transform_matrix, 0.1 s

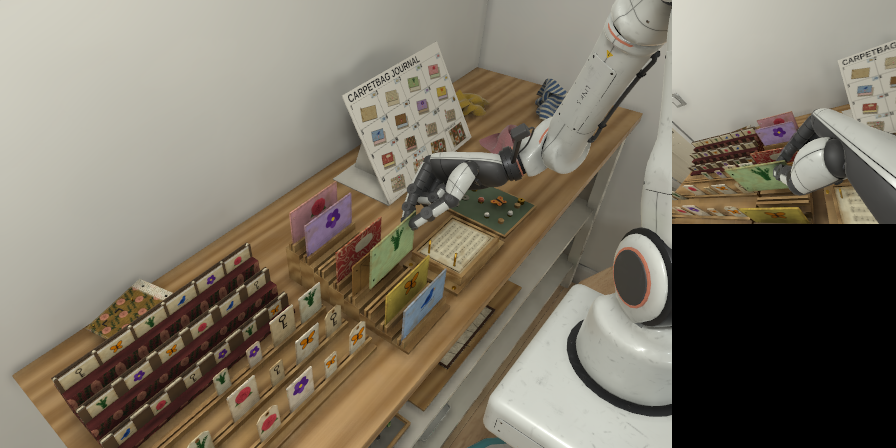R 480 -55 998, 12 81 -57, 99 -17 -2, 0, tips 22 58 175, 24 75 178, 9 64 89, -15 61 79, -31 60 72. Base. Camera 62 594 1634, 53 -55 -65, -74 -67 -3
matrix: 0.115 0.986 0.124 0.480 0.558 -0.167 0.813 -0.055 0.822 -0.024 -0.569 0.998; gripper: 0.000; thumb: 0.022 0.058 0.175; index: 0.024 0.075 0.178; middle: 0.009 0.064 0.089; ring: -0.015 0.061 0.079; little: -0.031 0.060 0.072
base: 0.000 0.000 0.000

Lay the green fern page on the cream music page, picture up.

matrix: 0.154 0.986 0.065 0.481 0.544 -0.139 0.828 -0.065 0.825 -0.092 -0.558 1.025; thumb: 0.026 0.089 0.161; index: 0.029 0.042 0.162; middle: 0.009 0.064 0.088; ring: -0.015 0.062 0.079
